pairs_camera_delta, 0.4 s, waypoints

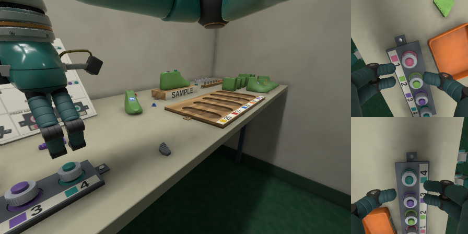R -180 44 239, 1 93 38, 74 25 -63, 39, tips 0 -28 129, 12 28 131, -12 28 131. L -302 93 117, 0 93 38, -47 -33 82, 39, tips 0 28 129, 12 -28 131, -12 -28 131. Base. Head -52 22. Camera 1056, 0 -93 -37

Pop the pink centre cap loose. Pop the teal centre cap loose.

R: position x=-1 y=+4 z=+1 rotation rx=+0.0 ry=+0.3 rz=+0.6 grip=-3 thumb thumb_x=+0 thumb_y=+1 thumb_z=+0 index index_x=+0 index_y=-2 index_z=+0 middle middle_x=+0 middle_y=-2 middle_z=+0 | L: position x=-1 y=+5 z=+1 rotation rx=+0.0 ry=+16.6 rz=+6.7 grip=-3 thumb thumb_x=+0 thumb_y=-1 thumb_z=+1 index index_x=+0 index_y=+2 index_z=+0 middle middle_x=+0 middle_y=+2 middle_z=+0 | base forward=+0 left=+0 turn_left=+0.0
